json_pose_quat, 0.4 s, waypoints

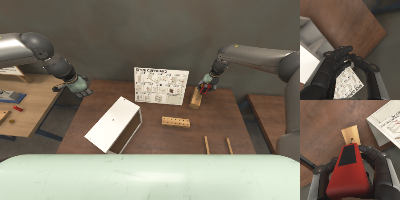R 628 -406 207, 2 -4 -100, 59 81 -2, 37, tips 0 -22 143, 23 28 146, 0 33 147, -23 -15 137. L 496 356 351, 22 8 -97, 87 44 23, 0, tips 0 8 144, 23 -2 146, 0 -6 147, -23 -2 145. Base. Head 0 57. Camera 126 0 846, 54 0 -84, 0 -100 0
{"right": {"position": [0.628, -0.406, 0.207], "rotation": [0.016, 0.312, 0.950, -0.017], "gripper": 0.037, "thumb": [0.000, -0.022, 0.143], "index": [0.023, 0.028, 0.146], "middle": [0.000, 0.033, 0.147], "ring": [-0.023, -0.015, 0.137]}, "left": {"position": [0.496, 0.356, 0.351], "rotation": [0.071, 0.520, 0.846, 0.093], "gripper": 0.000, "thumb": [0.000, 0.008, 0.144], "index": [0.023, -0.002, 0.146], "middle": [0.000, -0.006, 0.147], "ring": [-0.023, -0.002, 0.145]}, "base": [0.000, 0.000, 0.000], "head": [0.001, 1.000]}

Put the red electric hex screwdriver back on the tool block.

{"right": {"position": [0.629, -0.404, 0.202], "rotation": [0.016, 0.311, 0.950, -0.016], "gripper": 0.022, "thumb": [0.000, 0.014, 0.124], "index": [0.023, 0.002, 0.137], "middle": [0.000, 0.003, 0.139], "ring": [-0.023, -0.014, 0.137]}, "left": {"position": [0.495, 0.357, 0.351], "thumb": [0.000, 0.007, 0.143], "middle": [0.000, -0.002, 0.145], "ring": [-0.023, -0.002, 0.146]}}
